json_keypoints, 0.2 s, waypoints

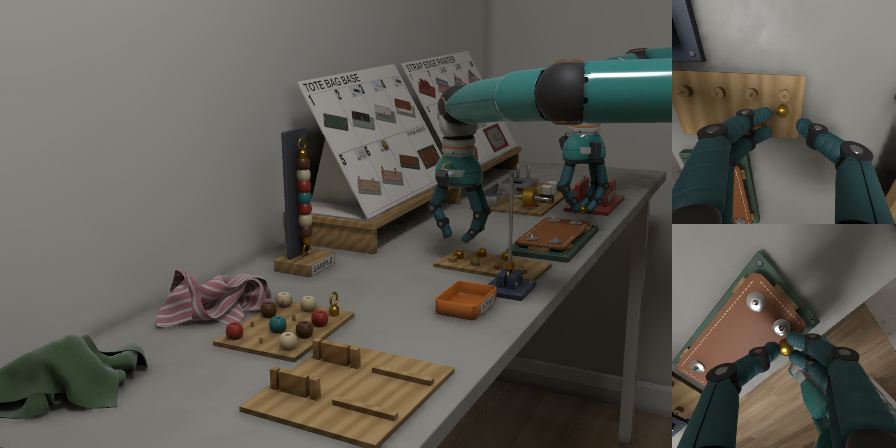R 376 -172 67, -1 1 -100, -78 -63 0, 8, tips 0 -13 145, 12 11 146, -12 13 147. L 579 54 60, 0 0 -100, 97 -24 0, 26, tips 0 22 145, 12 -21 147, -12 -21 146. Base. Camera 273 1489 484, 34 -90 -27, -94 -35 -3
{"right": {"points": [376.7, -173.3, 187.0, 386.8, -163.4, 67.0, 365.1, -181.0, 67.0], "thumb": [0.0, -13.2, 145.5], "index": [11.5, 11.0, 146.2], "middle": [-11.5, 12.6, 146.9]}, "left": {"points": [579.5, 54.5, 180.1, 601.6, 48.7, 60.1, 556.9, 59.7, 60.1], "thumb": [0.0, 22.2, 145.3], "index": [11.5, -21.3, 147.0], "middle": [-11.5, -20.7, 146.2]}, "base": [0.0, 0.0, 0.000]}

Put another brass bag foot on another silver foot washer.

{"right": {"points": [376.9, -173.2, 187.4, 383.9, -165.8, 67.5, 368.4, -178.4, 67.4], "thumb": [0.0, -7.0, 142.9], "index": [11.5, 8.2, 145.1], "middle": [-11.5, 7.5, 144.9]}, "left": {"points": [579.5, 54.4, 180.4, 601.8, 48.8, 60.4, 557.0, 59.5, 60.4], "thumb": [0.0, 22.4, 145.6], "index": [11.5, -21.2, 147.1], "middle": [-11.5, -20.9, 145.9]}, "base": [0.1, 0.2, 0.000]}
